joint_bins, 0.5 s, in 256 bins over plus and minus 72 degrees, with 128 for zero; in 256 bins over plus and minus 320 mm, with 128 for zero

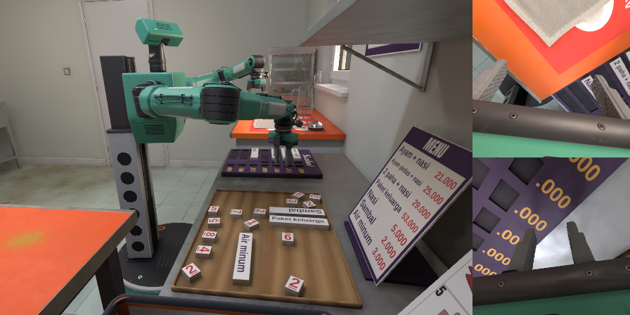R joints 95 49 -102 104 91 -81 9, 579 -255 71, 0 0 -100, 71 -70 0, 40. L joints 103 51 -83 111 -76 102 -84, 520 241 255, 0 -1 -100, 56 -83 0, 110. Torso joints 561. Base. Camera 376 -1247 424, 2 95 -32, 100 -2 -2

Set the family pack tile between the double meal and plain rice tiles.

127 152 128 123 127 127 135 93 127 128 128 128 127 127 128 255 130 128 128 128
